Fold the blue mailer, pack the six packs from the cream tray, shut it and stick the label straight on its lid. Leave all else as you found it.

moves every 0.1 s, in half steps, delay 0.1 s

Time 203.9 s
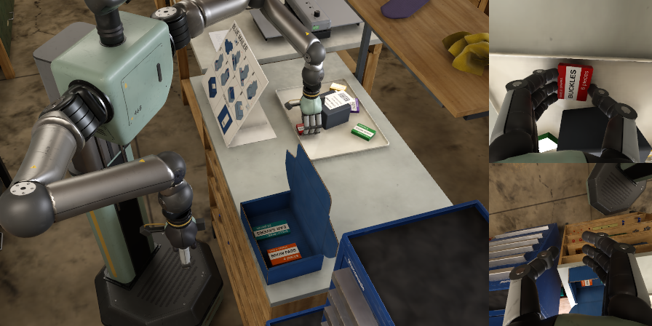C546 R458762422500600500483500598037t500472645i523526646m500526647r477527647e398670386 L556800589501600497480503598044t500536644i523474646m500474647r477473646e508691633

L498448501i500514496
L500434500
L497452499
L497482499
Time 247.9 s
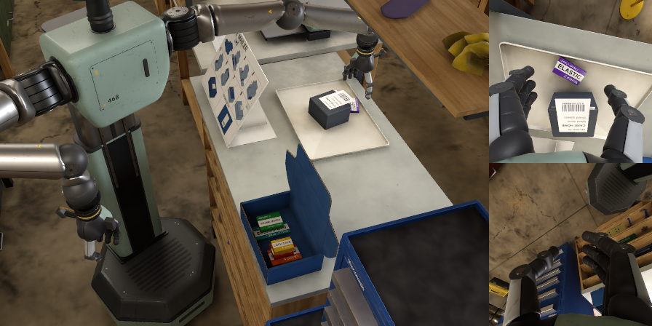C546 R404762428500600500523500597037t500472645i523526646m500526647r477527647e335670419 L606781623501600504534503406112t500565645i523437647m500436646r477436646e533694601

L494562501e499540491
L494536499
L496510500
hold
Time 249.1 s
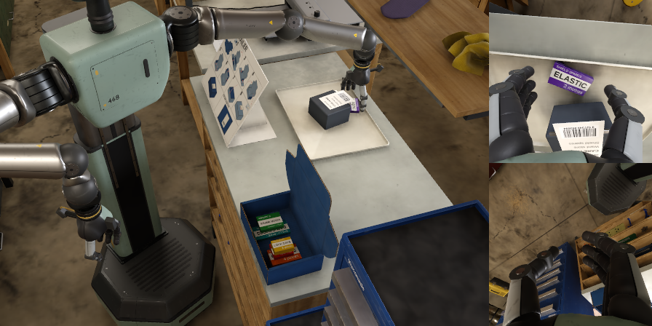C546 R405762428500600500523500597037t500472645i523526646m500526647r477527647e335670419 L605794624501600503526503404112t500565645i523437647m500436646r477436646e533701600

L493510500500510500500t500499500m500503501r500503501
L490522499500518500500t500495500i500504499m500506500r500506500
L492524498500514500500t500492500i500507500m500509500r500509500
L494520499t500490500i500510500m500511500r500511500
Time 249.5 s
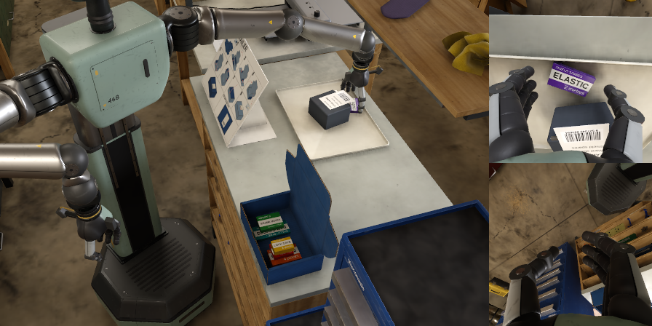C546 R405762428500600500523500597037t500472645i523526646m500526647r477527647e335670419 L605797624500600504520503402108t500564645i523438647m500438647r477438647e532702601

L496512500t500491500i500511500m500511500r500511500
L497504499t500493500i500511500m500511500r500512500
L497500499t500494500i500510500m500505500r500505500
Lt500494500i500505500m500505500r500505500
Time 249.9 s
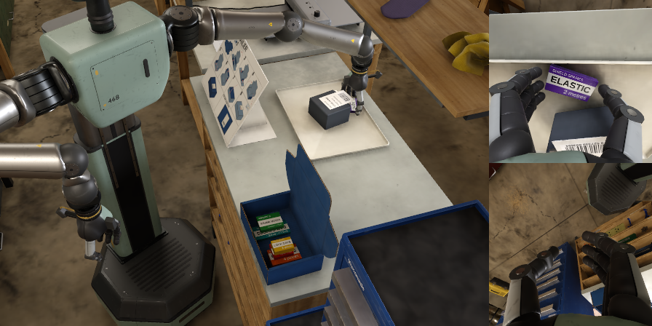C546 R405762428500600500523500597037t500472645i523526646m500526647r477527647e335670419 L605800624501600504517503402085t500554645i523450647m500451647r477452646e532704601

L496498500t500492500i500504500
L496500500t500499500r500503500
L496502500t500489500i500506500m500509500r500507500
L497502499t500480499i500511499m500514499r500512499
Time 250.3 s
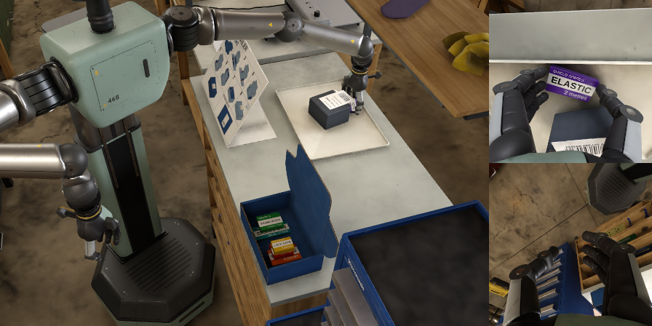C546 R404762428500600500523500597037t500472645i523526646m500526647r477527647e335670419 L605800624501600503517503402080t500551645i523456647m500454646r477456646e532704601

L497502499t500478498m500514499
Lt500478498i500513499m500519499r500511499
L497502502t500484499i500510499m500516499r500505500
Lt500490500i500508500m500514500r500500501
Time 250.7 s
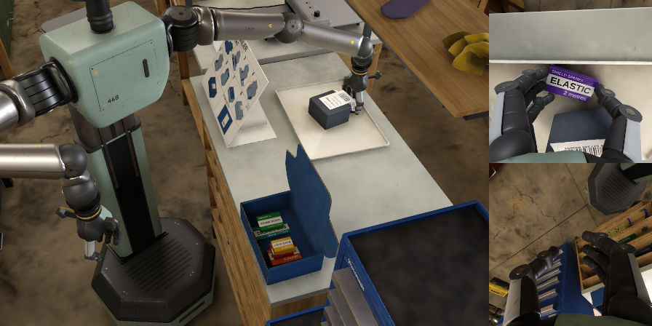C546 R404762428500600500523500597037t500472645i523526646m500526647r477527647e335670419 L605801623501600504517503402076t500548645i523459647m500454646r477468646e532705601

Lt500493500i500506500m500512500r500496501
Lt500495500i500505500m500511500r500495501
Lt500496500i500504500m500510500r500496500
Lt500497500i500503500m500509500r500496500
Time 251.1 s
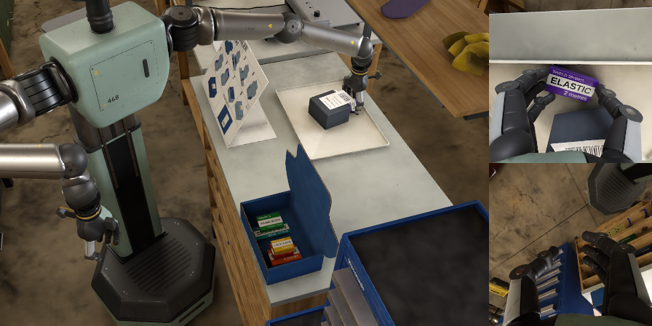C546 R404762428500600500523500597037t500472645i523526646m500526647r477527647e335670419 L605801623501600504517503402078t500549645i523459647m500454646r477467647e532705601

Lt500495500m500510500r500498500
L496500500t500487500i500507500m500514500r500503500
L497496499t500477498i500511499m500518499r500508499
L497492499t500472497i500514498m500520498r500511498
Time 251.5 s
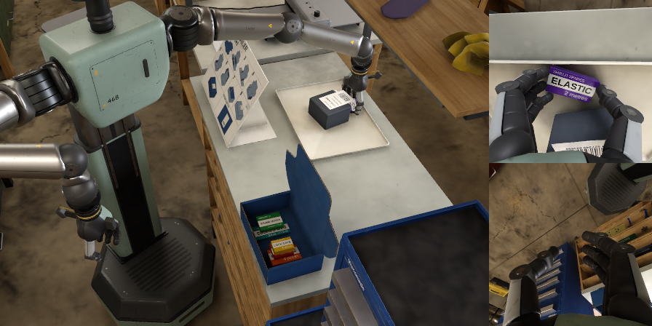C546 R404762428500600500523500597037t500472645i523526646m500526647r477527647e335670419 L605801624501600504517504402078t500550645i523460647m500455646r477464647e532704601

L497488499t500473497i500513498r500508498
L498480501t500475497i500514498m500521498
L498474501t500481497m500517498
L501458502t500487499i500510499m500515499r500498501
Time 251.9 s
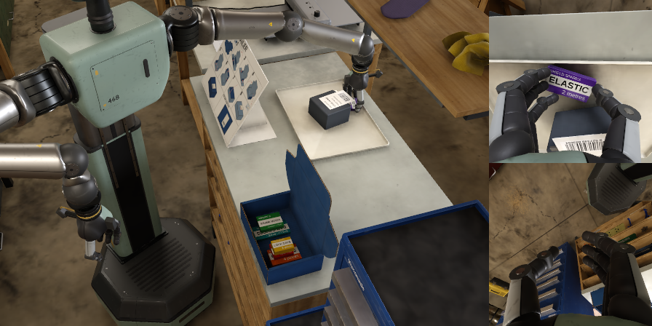C546 R405762428500600500523500597037t500472645i523526646m500526647r477527647e335670419 L605799624501600504517504402069t500544645i523461647m500457647r477474645e532703601

L501448502t500492499i500508499m500513499r500496501
L498462501t500495500i500507499m500511499r500495501
Lt500497500i500506499m500510499r500495501
Lt500498500i500504500r500495501
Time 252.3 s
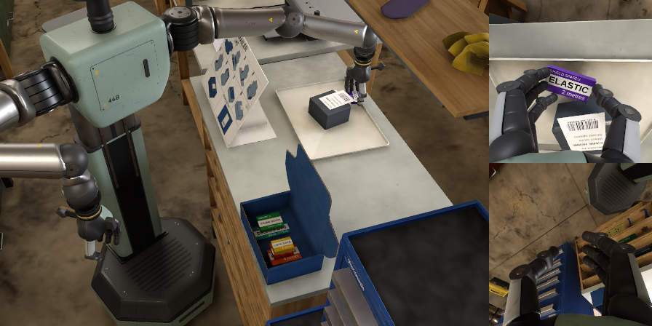C546 R405762428500600500523500597037t500472645i523526646m500526647r477527647e335670419 L606790624501600503517503402070t500544645i523461647m500457647r477471646e533699601

Lt500498500m500508500
L498498501500498500500t500496500
L498494501500484500500t500495500i500504500m500508500r500499500
L500490500500470500500t500493500m500509499r500501500
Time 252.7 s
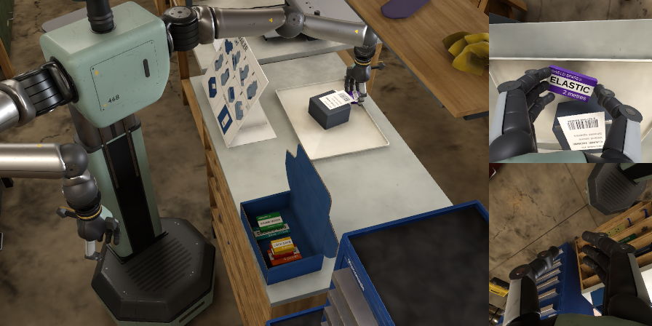C546 R405762428500600500523500597037t500472645i523526646m500526647r477527647e335670419 L606790624500600503518503402071t500547645i523463647m500459647r477467646e533700600

L500486500500466500500i500504499
L498482501500466500500
L500464500500476500500
L500448496500486500500
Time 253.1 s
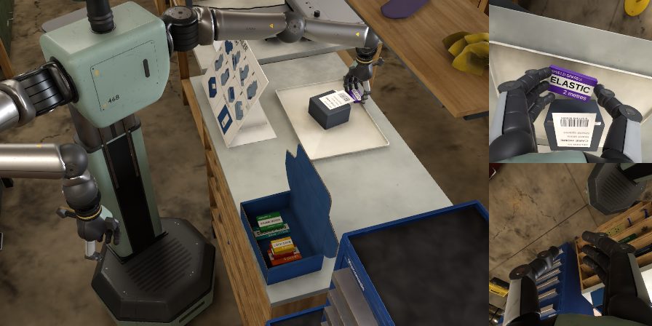C546 R405762428500600500523500597037t500472645i523526646m500526647r477527647e335670419 L607788624500600503541503409070t500547645i523463647m500459647r477467646e533702597

L498444478500488500500
L495450461500486500500
L493464439500480500500e507472477
L490480419500474500500e504460495
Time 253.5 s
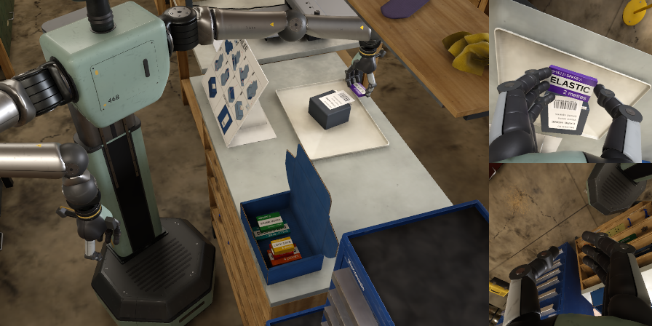C546 R404762428500600500523500597037t500472645i523526646m500526647r477527647e335670419 L607778620499600503550503414070t500547645i523463647m500459647r477467646e535698593

L485490411500470500500e495454526
L480494414498470501500e491460536
L477494413498472501500t500494500m500508499e496474524
L476496411500472500500e498490508
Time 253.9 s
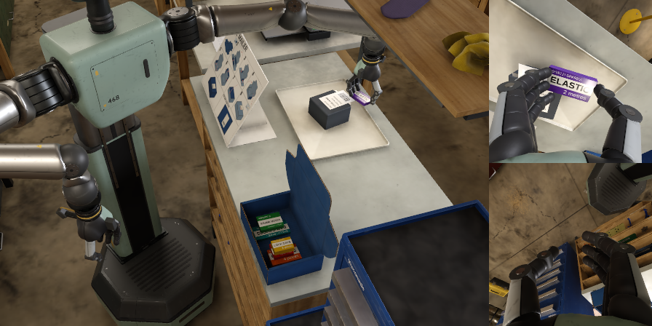C546 R405762428500600500523500597037t500472645i523526646m500526647r477527647e335670419 L606775602499600503567503426070t500547645i523463647m500459647r477467646e534689597

L478498410500470500500
L479500417498472501500i500503500
L486500447498484501500
L492498484500494500500
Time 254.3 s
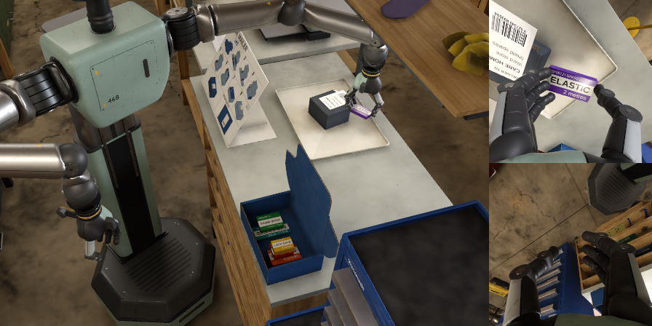C546 R405762428500600500523500597037t500472645i523526646m500526647r477527647e335670419 L602775583498600502581503442070t500547645i523463647m500459647r477467646e534688598

hold
hold
hold
L497496499
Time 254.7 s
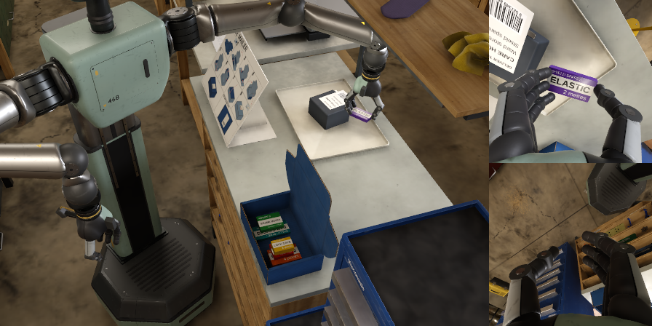C546 R404762428500600500523500597037t500472645i523526646m500526647r477527647e335670419 L601775581498600502583503444070t500547645i523463647m500459647r477467646e534688598

L480496482500492500500
L446494451498474501500e490490541
L422492430498462501500e487490548
L413492424498460501500e489488535
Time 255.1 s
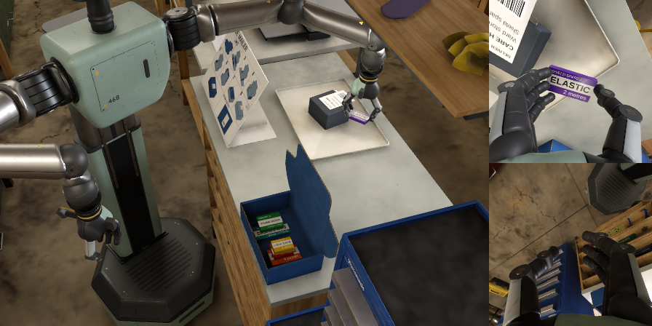C546 R405762428500600500523500597037t500472645i523526646m500526647r477527647e335670419 L597775576498600502587503452070t500547645i523463647m500459647r477467646e533687602

L413494424498460501500e493488519
L416494425499460503500e497494507
L416496427499460503500
L413496431499460503500
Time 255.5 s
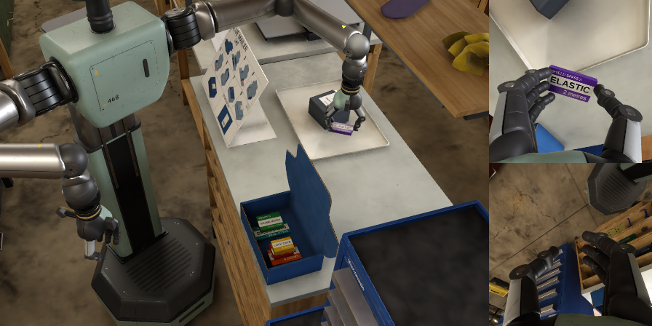C546 R404762428500600500523500597037t500472645i523526646m500526647r477527647e335670419 L579774559498600501598503480070t500547645i523463647m500459647r477467646e530685608

L408496442499462503500
L400496456499466503500
L395496466498470501500
L392496473498472501500
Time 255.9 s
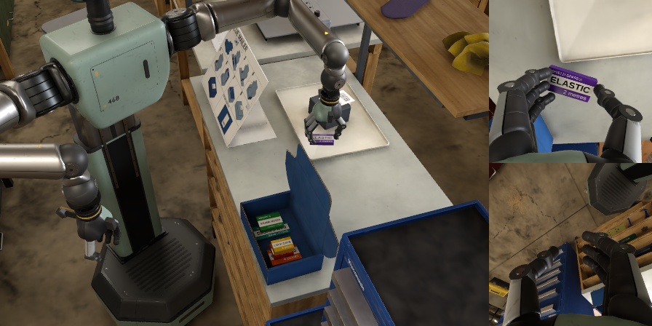C546 R404762428500600500523500597037t500472645i523526646m500526647r477527647e335670419 L560774546497600500600503507070t500547645i523463647m500459647r477467646e530686609

L391496475499472503500
L391498475499472503500e503488489
L389498476501472502500e506478480
L391496475501474502500
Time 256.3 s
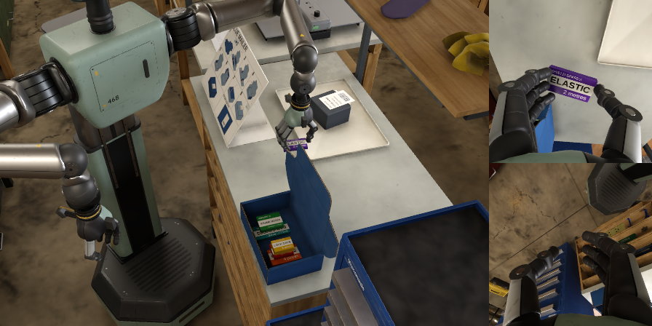C546 R404762428500600500523500597037t500472645i523526646m500526647r477527647e335670419 L537774540498600499596503528070t500547645i523463647m500459647r477467646e530686611

L392498477499474503500
L393496474499472503500
L405498467499474503500
L427498451499480503500e517480417
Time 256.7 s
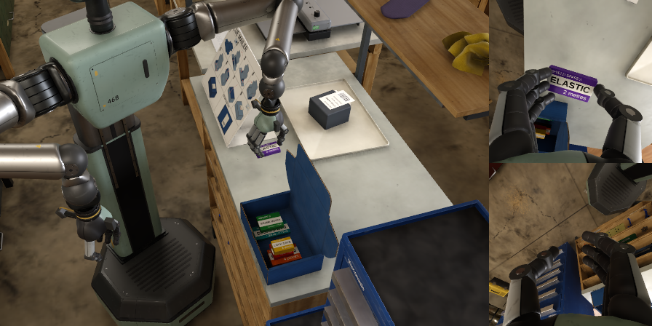C546 R404762428500600500523500597037t500472645i523526646m500526647r477527647e335670419 L514773534498600498588503547070t500547645i523463647m500459647r477467646e532683603

L459500429501488502500e514468397
L488498409501494502500e506466388
L508498399e500478397
L519500394e495486404
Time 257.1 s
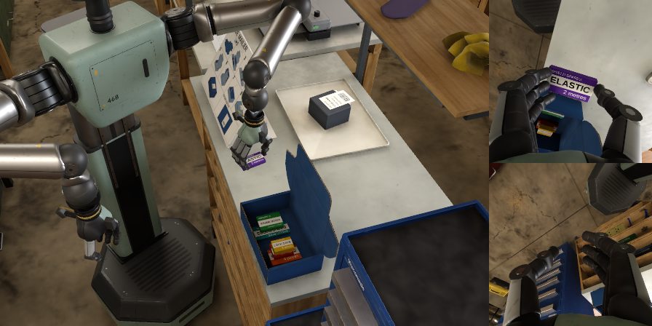C546 R404762428500600500523500597037t500472645i523526646m500526647r477527647e335670419 L504773519498600499583503556070t500547645i523463647m500459647r477467646e535678582

L526500397e490496407
L529502398e487496414
L532502398
L533502397
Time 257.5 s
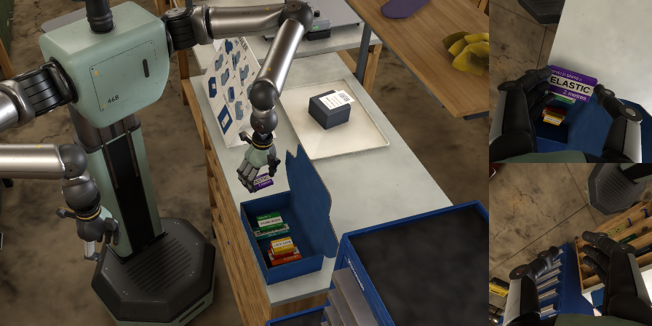C546 R404762428500600500523500597037t500472645i523526646m500526647r477527647e335670419 L510774496497600499583503556070t500547645i523463647m500459647r477467646e533675562

L531510406
L531522420
L525522445
L511512477
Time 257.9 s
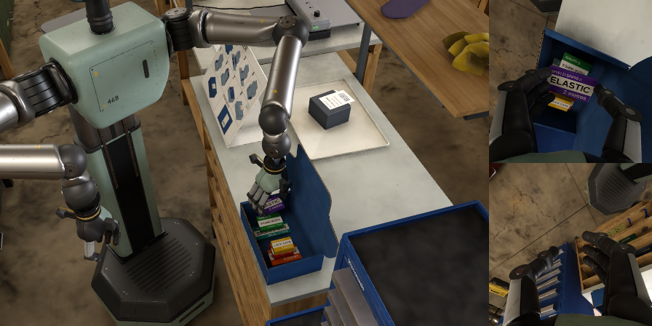C546 R404762428500600500523500597037t500472645i523526646m500526647r477527647e335670419 L517777475497600499583503556070t500547645i523463647m500459647r477467646e528678544

hold
hold
hold
hold
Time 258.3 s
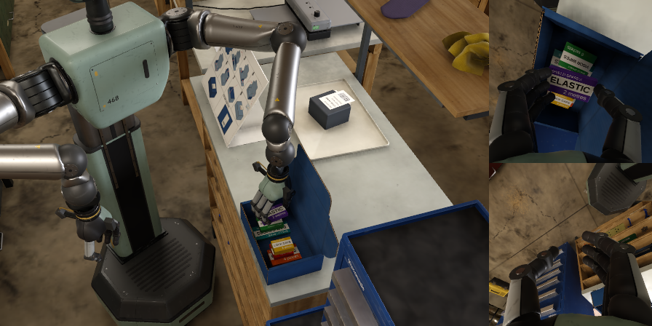C546 R404762428500600500523500597037t500472645i523526646m500526647r477527647e335670419 L519778472497600498583503556070t500547645i523463647m500459647r477467646e527679541

hold
L502500503
hold
hold
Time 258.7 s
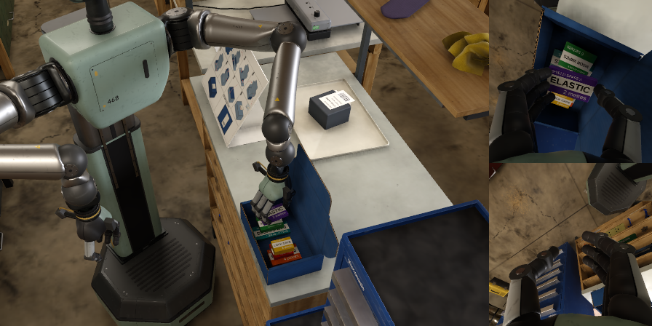C546 R404762428500600500523500597037t500472645i523526646m500526647r477527647e335670419 L519778472497600498583503556070t500547645i523463647m500459647r477467646e527679542

hold
hold
L505528504
L506556506
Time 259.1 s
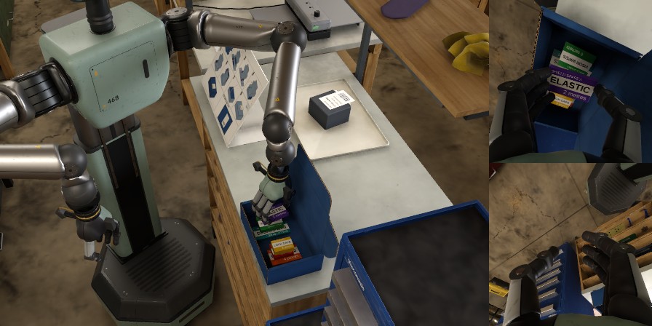C546 R404762428500600500523500597037t500472645i523526646m500526647r477527647e335670419 L519779472497600498583503556070t500547645i523463647m500459647r477467646e528679542

L506564506e496530486
L505552504e498524489
L502540503
L500528504
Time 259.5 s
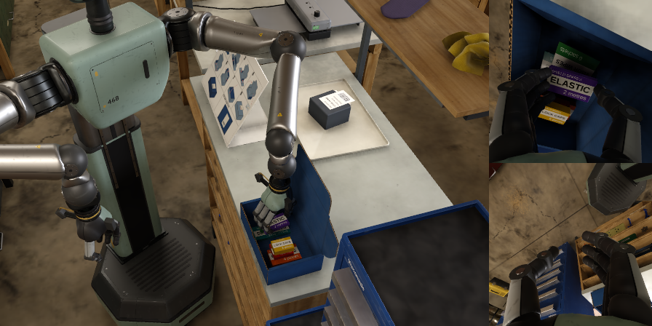C546 R404762428500600500523500597037t500472645i523526646m500526647r477527647e335670419 L521792472497600498583503556070t500547645i523463647m500459647r477467646e527685540

L499516506
hold
Lt500492500
Li500504500
